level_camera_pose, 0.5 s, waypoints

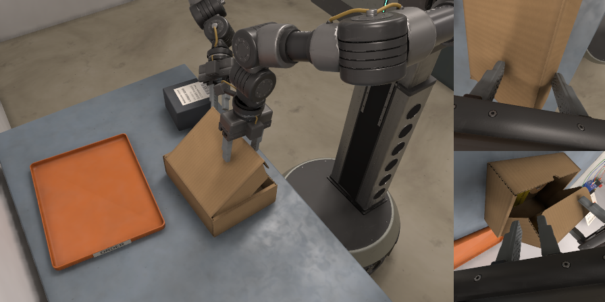R -32 815 861, -1 51 -86, 84 -47 -28, 24. L 20 794 687, -11 99 -6, 85 12 51, 69. Base. Camera 1805, -1 76 65, 100 2 0
R492704465499551414584453472024 L505698422489599494585512551069 B500500500

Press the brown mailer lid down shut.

R491703470493552415584457466024 L505705422482598489584521550068
